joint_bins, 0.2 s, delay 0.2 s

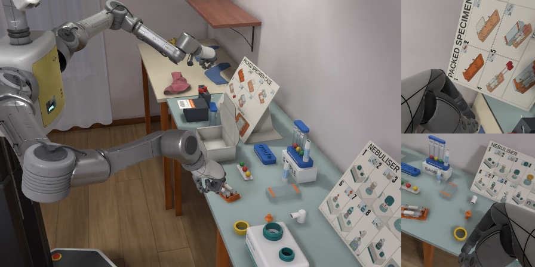R joints 58 70 -68 114 66 -49 55, 641 -248 202, -18 22 -96, 97 22 -13, 0, tips 17 42 132, 18 55 133, 7 47 79, -11 44 70. L joints 55 89 -81 95 30 -55 55, 630 702 247, -8 62 -78, -98 -21 -7, 0, tips 17 -42 134, 18 -56 135, 7 -47 77, -11 -44 68. Torso joints 796. Base. Camera 657 -1283 965, -3 88 -48, 100 3 0

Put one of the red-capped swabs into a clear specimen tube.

128 128 128 128 128 128 128 2 128 128 128 128 128 128 128 128 128 128 128 128 121 124 132 125 120 117 156 43 128 128 128 128 128 128 128 128 128 128 128 128 128 128 128 128
